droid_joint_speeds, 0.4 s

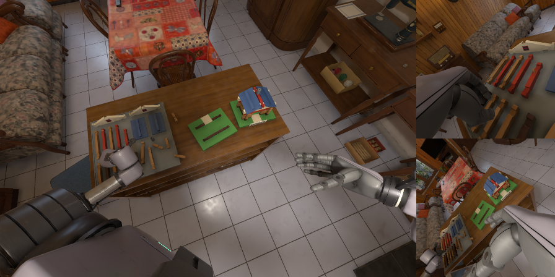R joints -35 128 120 11 36 167, 399 -174 428, -50 80 -33, 77 24 -59, 96, tips 15 -12 123, 26 105 124, 5 106 125, -16 106 122, -40 102 103. L joints -44 33 126 -12 -107 128, 141 502 112, -4 15 -99, 34 -93 -15, 19, tips 15 -30 124, 22 -64 126, 5 -64 125, -11 -40 66, -27 -38 59. Torso joints 770. Base. Head 30 69. Camera 209 28 837, 31 18 -93, 50 -87 0

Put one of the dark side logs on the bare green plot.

[0.00, 0.00, 0.00, -0.01, 0.00, 0.01, 0.00, 0.000, 0.000, 0.000, 0.000, 0.000, 0.000, 0.000, 0.000, 0.000, 0.000, 0.000, 0.000, 0.000, 0.000, 0.000, -0.38, 0.67, -0.34, 1.27, 0.17, 1.47, 0.80, 0.000, 0.000, 0.000, 0.000, 0.000, 0.000, 0.000, 0.000, 0.000, 0.000, 0.000, 0.000, 0.000, 0.000, 0.003, 0.000, 0.000, 0.000, 0.000, 0.00, 0.00]
